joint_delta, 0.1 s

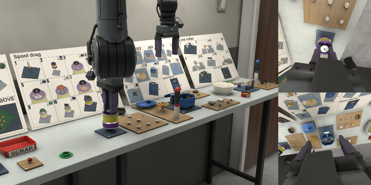R joints 84 62 -110 115 -67 -13 141, 379 -320 1033, 0 0 -100, 0 -100 0, 94. L joints -17 9 -26 109 -33 -90 -31, 257 83 893, 0 0 -100, -100 1 0, 27. Torso joints 619. Camera -637 734 1254, 72 -64 -27, -66 -75 0

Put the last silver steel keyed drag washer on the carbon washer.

L502502498496501504502515
